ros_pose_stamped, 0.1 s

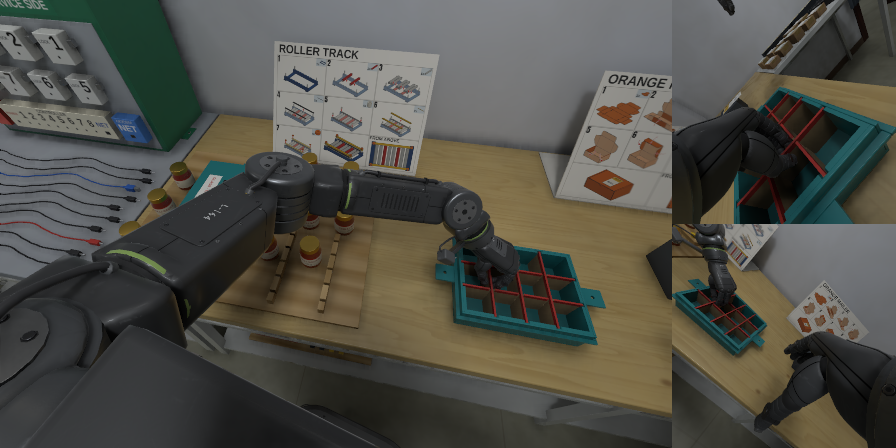R 356 -423 243, 0 0 -100, 97 25 0, 81, tips 13 -10 103, 18 89 104, 3 90 105, -11 90 102, -24 88 86. L 491 -148 46, -1 -15 -99, 2 99 -15, 1, tips 14 -31 104, 20 -47 105, 5 -43 106, -9 -36 47, -19 -36 43. Base. Head 23 52. Camera 122 27 584, 56 24 -79, 39 -92 0
right_pose: {position: {x: 0.3561, y: -0.4233, z: 0.2427}, orientation: {x: 0.610, y: 0.792, z: 0.001, w: 0.000}}
right_gripper: {position: 0.0806}
right_thumb: {thumb_x: 0.0125, thumb_y: -0.0104, thumb_z: 0.1033}
right_index: {index_x: 0.0177, index_y: 0.0890, index_z: 0.1043}
right_middle: {middle_x: 0.0033, middle_y: 0.0896, middle_z: 0.1053}
right_ring: {ring_x: -0.0105, ring_y: 0.0899, ring_z: 0.1022}
right_little: {little_x: -0.0237, little_y: 0.0878, little_z: 0.0858}
left_pose: {position: {x: 0.4913, y: -0.1484, z: 0.0462}, orientation: {x: -0.009, y: -0.997, z: 0.076, w: 0.004}}
left_gripper: {position: 0.0010}
left_thumb: {thumb_x: 0.0139, thumb_y: -0.0314, thumb_z: 0.1040}
left_index: {index_x: 0.0196, index_y: -0.0466, index_z: 0.1053}
left_middle: {middle_x: 0.0052, middle_y: -0.0434, middle_z: 0.1055}
left_ring: {ring_x: -0.0089, ring_y: -0.0362, ring_z: 0.0468}
left_little: {little_x: -0.0185, little_y: -0.0356, little_z: 0.0425}
base: {forward: 0.0000, left: 0.0000, turn_left: 0.000}
head: {pan: 0.399, tilt: 0.909}

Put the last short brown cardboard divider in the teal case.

right_pose: {position: {x: 0.3561, y: -0.4230, z: 0.2428}, orientation: {x: 0.610, y: 0.792, z: 0.000, w: 0.001}}
left_pose: {position: {x: 0.4914, y: -0.1480, z: 0.0462}, orientation: {x: -0.009, y: -0.997, z: 0.075, w: 0.004}}
left_gripper: {position: 0.0084}
left_thumb: {thumb_x: 0.0129, thumb_y: -0.0264, thumb_z: 0.1030}
left_index: {index_x: 0.0196, index_y: -0.0516, index_z: 0.1043}
left_middle: {middle_x: 0.0052, middle_y: -0.0504, middle_z: 0.1045}
left_ring: {ring_x: -0.0089, ring_y: -0.0352, ring_z: 0.0478}
left_little: {little_x: -0.0185, little_y: -0.0346, little_z: 0.0435}
